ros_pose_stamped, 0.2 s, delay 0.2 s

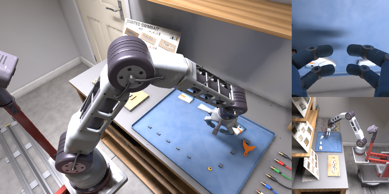R 827 -293 73, 24 17 -96, -16 98 13, 20, tips 18 -18 131, 18 18 131, -18 17 130, -18 -18 130. Base. Camera 290 -466 806, 44 54 -72, 70 -71 -9
pose: {position: {x: 0.8271, y: -0.2935, z: 0.0733}, orientation: {x: -0.070, y: 0.986, z: 0.075, w: 0.129}}
gripper: {position: 0.0202}
thumb: {thumb_x: 0.0184, thumb_y: -0.0182, thumb_z: 0.1308}
index: {index_x: 0.0184, index_y: 0.0180, index_z: 0.1309}
middle: {middle_x: -0.0184, middle_y: 0.0174, middle_z: 0.1303}
ring: {ring_x: -0.0184, ring_y: -0.0177, ring_z: 0.1301}
base: {forward: 0.0000, left: 0.0000, turn_left: 0.000}

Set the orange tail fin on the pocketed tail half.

pose: {position: {x: 0.8387, y: -0.4043, z: 0.0665}, orientation: {x: -0.079, y: 0.984, z: 0.085, w: 0.132}}
gripper: {position: 0.0201}
thumb: {thumb_x: 0.0184, thumb_y: -0.0188, thumb_z: 0.1307}
index: {index_x: 0.0184, index_y: 0.0182, index_z: 0.1310}
middle: {middle_x: -0.0184, middle_y: 0.0175, middle_z: 0.1302}
ring: {ring_x: -0.0184, ring_y: -0.0178, ring_z: 0.1300}
base: {forward: 0.0000, left: 0.0001, turn_left: 0.000}
